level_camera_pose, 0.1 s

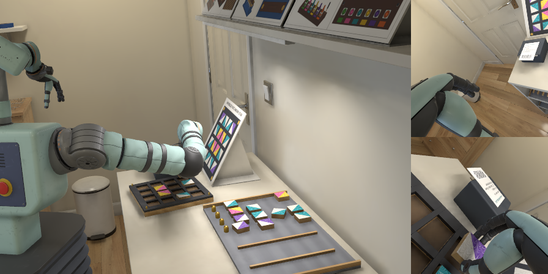R -138 658 1745, 0 100 1, -35 -1 94, 35, tips 13 15 105, 18 62 106, 3 63 105. L -547 338 1645, 0 100 0, -24 0 -97, 81, tips 13 10 103, 18 -89 104, 3 -90 105. Base. Camera 717, -2 29 96, 100 8 0
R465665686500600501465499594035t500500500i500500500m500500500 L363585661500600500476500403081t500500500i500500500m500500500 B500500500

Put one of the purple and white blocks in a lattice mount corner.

R465666686500600501465499594020t501514498i500491499m500495499
